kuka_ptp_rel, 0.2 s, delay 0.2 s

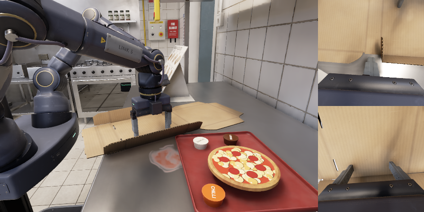R joints 10 47 39 88 -50 70 -66, 508 -106 895, 0 0 -100, 93 38 0, 99. L joints 6 35 14 93 -11 38 -59, 557 122 914, 25 -36 -90, -92 -38 -11, 0. Torso joints 470. Base. Camera 511 -633 1170, 4 94 -33, 100 -5 -4

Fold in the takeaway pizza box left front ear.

R: PTP_REL {A1 -0.05, A2 0.05, A3 -0.01, A4 -0.07, A5 -0.01, A6 0.04, A7 0.01}
R: GRIP(100.0)
L: PTP_REL {A1 -2.95, A2 -5.64, A3 0.10, A4 11.01, A5 0.47, A6 -4.05, A7 4.78}
